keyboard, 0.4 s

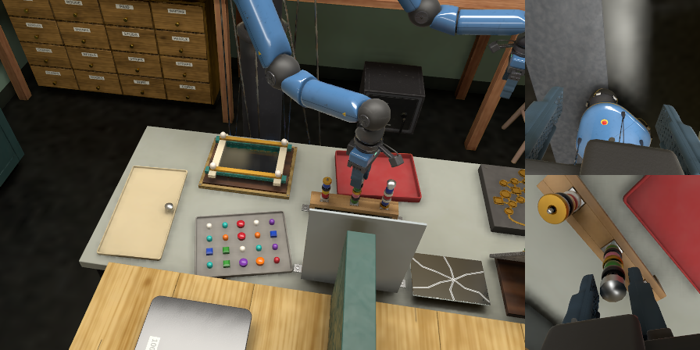R 267 922 846, 0 100 0, 58 0 81, 32. L 807 908 1250, 0 100 0, -40 0 -92, 94. Base. Camera 1078, 0 73 68, 100 0 0

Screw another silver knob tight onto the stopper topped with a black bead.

R> s1 q1 z7
